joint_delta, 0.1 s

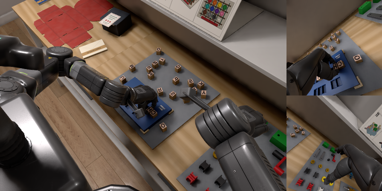R joints 131 59 -111 128 -103 74 -109, 433 -211 1032, 0 0 -100, 100 0 0, 96, tips 15 -12 123, 21 106 124, 4 106 125, -13 107 122, -28 104 102. L joints 58 42 -76 131 22 -93 82, 406 115 824, 5 -1 -100, -100 -3 -5, 7, tips 15 -32 124, 15 -62 126, 7 -45 63, -10 -43 56, -22 -41 51. Torso joints 249. Base. Camera 115 -338 1612, 32 52 -79, 77 -63 -11

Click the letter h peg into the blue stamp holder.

R501500501500501501500500 L509499492498505501505499t500501500i500499500m500500500r500500500l500500500
